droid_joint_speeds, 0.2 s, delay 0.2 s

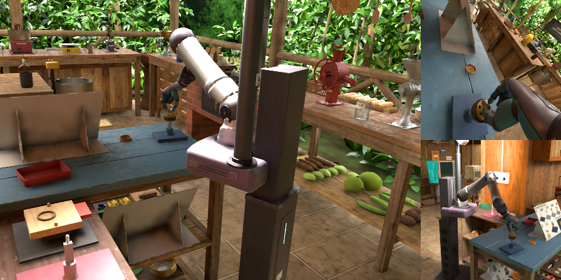R joints 12 57 -46 73 81 66 -98, 607 -289 153, 0 0 -100, 94 35 0, 8, tips 16 30 123, 16 61 123, 6 43 72, -10 40 64, -21 39 58. Torso joints 742. Base. Camera -553 1037 626, 53 -78 -34, -81 -58 5

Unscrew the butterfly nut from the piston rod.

[-0.01, 0.00, 0.00, 0.01, 0.00, 0.00, 0.00, 0.77, 0.000, 0.000, 0.000, 0.001, -0.007, 0.000, 0.000, 0.000, 0.000, 0.000, 0.000, 0.000, 0.000, 0.000, 0.000, 0.000, 0.000, 0.000, 0.00]
